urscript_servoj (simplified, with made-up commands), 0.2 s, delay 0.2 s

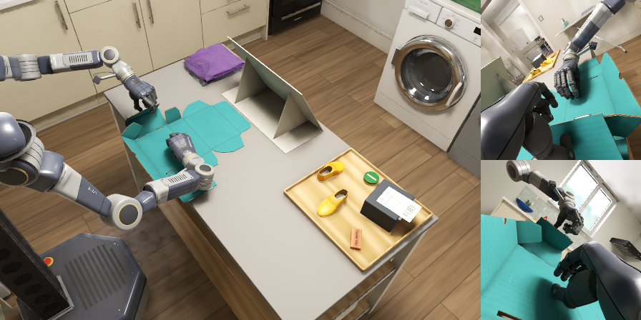R joints 27 39 -52 39 118 -78 -110, 523 -45 23, 7 71 -70, 6 70 71, 12, tips 15 35 123, 21 62 126, 4 62 126, -12 62 122, -28 64 109. L joints 51 55 -82 77 104 -59 -62, 509 98 96, 1 -34 -94, -29 90 -33, 30, tips 16 -15 107, 16 -78 108, 6 -44 74, -10 -40 66, -22 -39 59. Torso joints 601. Base. Camera 142 -994 1111, 38 53 -76, 81 -59 0
right: servoj([0.4726, 0.6813, -0.9003, 0.6769, 2.0649, -1.3645, -1.9272])
right: rq_move(224)
right: set_thumb([0.015, 0.035, 0.123])
right: set_index([0.021, 0.062, 0.126])
right: set_middle([0.004, 0.062, 0.126])
right: set_ring([-0.012, 0.062, 0.122])
right: set_little([-0.028, 0.064, 0.109])
left: servoj([0.8863, 0.9513, -1.4251, 1.3431, 1.8229, -1.0377, -1.0895])
left: rq_move(174)
left: set_thumb([0.016, -0.015, 0.107])
left: set_index([0.016, -0.078, 0.108])
left: set_middle([0.006, -0.044, 0.074])
left: set_ring([-0.010, -0.040, 0.066])
left: set_little([-0.022, -0.039, 0.059])
set_torso([0.601])
set_base([0.000, 0.000, 0.0000])

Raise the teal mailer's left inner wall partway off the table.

right: servoj([0.4488, 0.6790, -0.8983, 0.6410, 2.0668, -1.3599, -1.9510])
right: rq_move(145)
right: set_thumb([0.013, 0.005, 0.126])
right: set_middle([0.004, 0.061, 0.126])
right: set_ring([-0.012, 0.063, 0.122])
right: set_little([-0.028, 0.065, 0.109])
left: servoj([0.9654, 1.0741, -1.4378, 1.5502, 1.7438, -0.9947, -0.7567])
left: rq_move(175)
left: set_thumb([0.016, -0.016, 0.106])
left: set_little([-0.021, -0.039, 0.059])
set_base([0.000, 0.000, -0.0005])
